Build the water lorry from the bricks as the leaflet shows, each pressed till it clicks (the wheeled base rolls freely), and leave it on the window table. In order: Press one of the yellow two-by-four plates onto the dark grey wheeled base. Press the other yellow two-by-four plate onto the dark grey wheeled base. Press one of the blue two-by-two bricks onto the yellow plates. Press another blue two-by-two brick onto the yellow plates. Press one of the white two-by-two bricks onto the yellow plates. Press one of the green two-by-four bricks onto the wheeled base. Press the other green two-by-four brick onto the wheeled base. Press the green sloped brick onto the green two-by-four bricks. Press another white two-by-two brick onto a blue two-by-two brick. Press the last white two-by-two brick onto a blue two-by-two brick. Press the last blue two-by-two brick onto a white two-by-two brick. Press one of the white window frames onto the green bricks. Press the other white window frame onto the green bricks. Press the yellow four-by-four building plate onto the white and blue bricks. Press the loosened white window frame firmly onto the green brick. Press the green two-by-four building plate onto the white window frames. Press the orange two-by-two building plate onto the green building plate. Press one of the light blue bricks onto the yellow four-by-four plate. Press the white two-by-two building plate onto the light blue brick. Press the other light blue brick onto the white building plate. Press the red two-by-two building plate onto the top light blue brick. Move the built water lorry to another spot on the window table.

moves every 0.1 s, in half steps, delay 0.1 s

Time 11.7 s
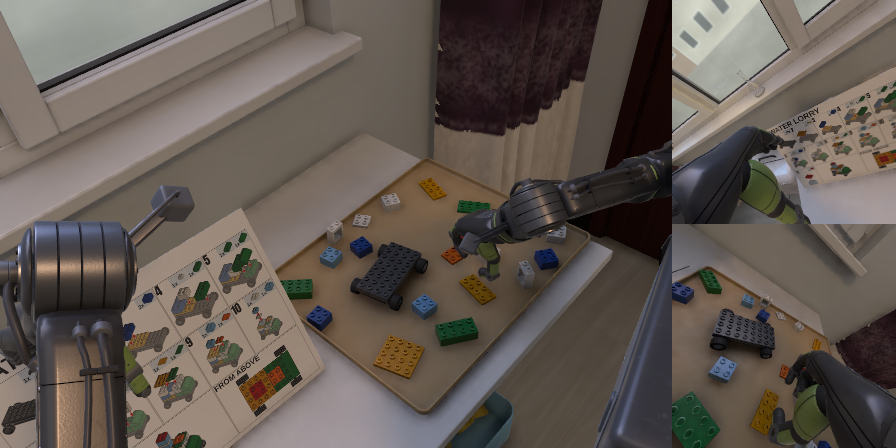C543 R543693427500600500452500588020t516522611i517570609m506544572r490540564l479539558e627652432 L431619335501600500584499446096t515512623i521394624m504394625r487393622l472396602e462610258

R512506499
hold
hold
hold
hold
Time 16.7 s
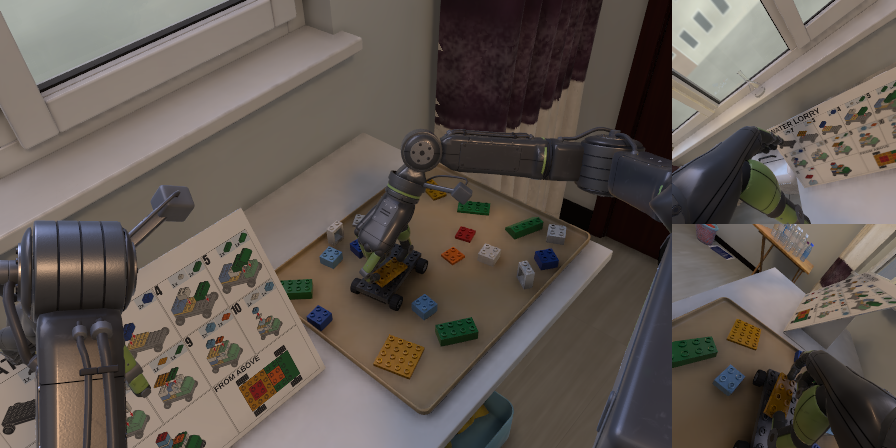C543 R506696430500600500430500429030t516517608i516578608m506545563r490543556l478542551e596653437 L431619335501600500584499446096t515512623i521394624m504394625r487393622l472396602e462610257

R470500501502472500500
R480504500502482500500
R488504501500490500500
R496502500
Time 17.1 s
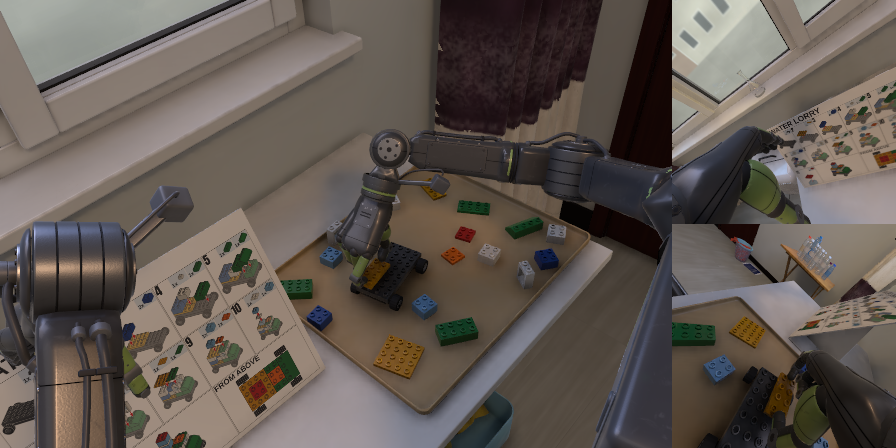C543 R500697431501600500445500417030t516517608i516578608m506545563r490543556l478542551e583653436 L431619335501600500584499446096t515512623i521394624m504394625r487393622l472396602e462610257

hold
hold
hold
R504500502500498500500t501513497i502486496
R506502503502496500500t501514496i502485495
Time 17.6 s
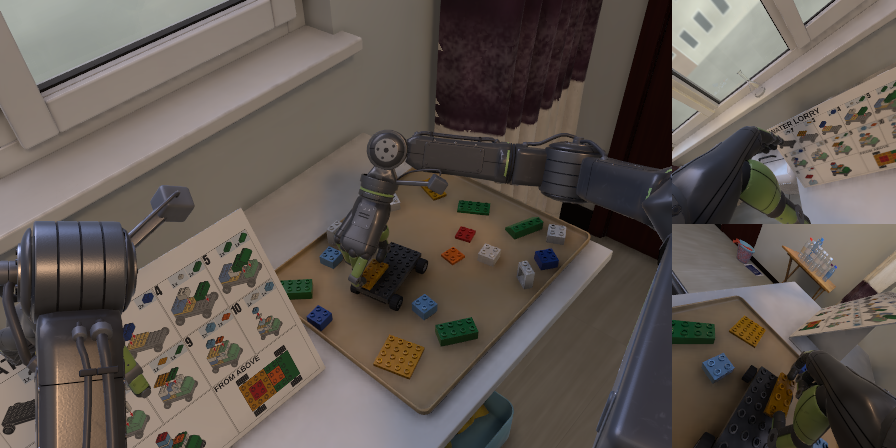C543 R499697431501600500445500416030t516517608i516578608m506545563r490543556l478542551e581653435 L431619335501600500584499446096t515512623i521394624m504394625r487393622l472396602e462610257

R504504502t502515496i503484495
R500504500
R498504498t501515495
R500502498i502484495
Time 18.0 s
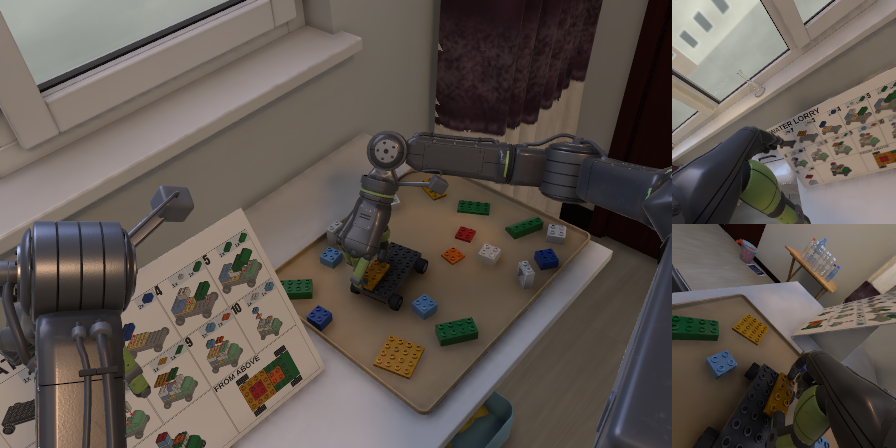C543 R500699432501600501447501415030t516517608i516578608m506545563r490543556l478542551e581653435 L431619335501600500584499446096t515512623i521394624m504394625r487393622l472396602e462610257

R502504498500498500500
R504504498
R502504500500500500500
R502506502500504500500
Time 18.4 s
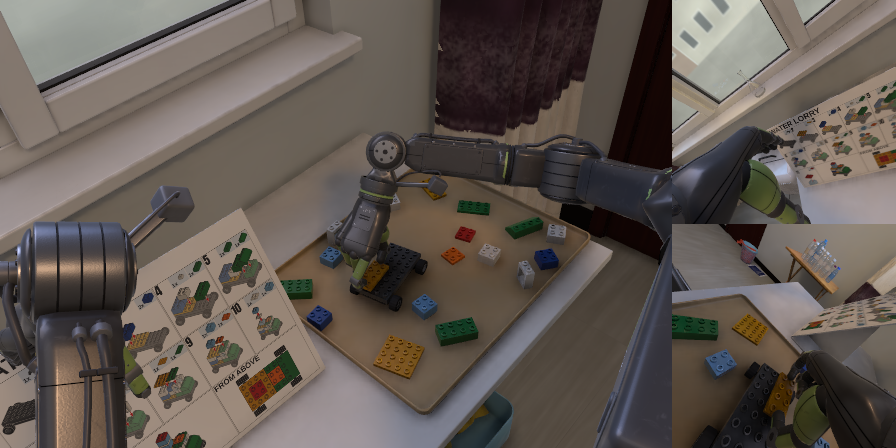C543 R499699431500600500447501415030t517517608i516579608m506545563r490543556l478542551e581653435 L431619335501600500584500446096t515512623i521394624m504394625r487393622l472396602e462610257

R502514500
R504526500502500498500
R504536500504498496500
R504544500
